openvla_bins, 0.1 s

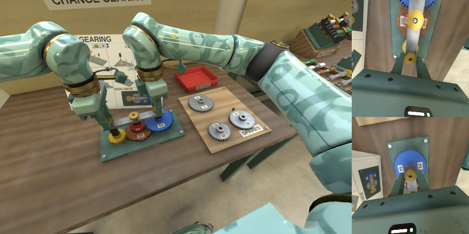R -66 -32 431, 1 66 75, 45 67 -59, 31. L -216 12 395, 0 65 76, 24 73 -63, 31. Base. Camera 411, 0 -66 -75

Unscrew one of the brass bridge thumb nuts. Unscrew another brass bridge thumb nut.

128 128 128 127 98 93 59 128 128 128 128 98 93 61 128 128 128
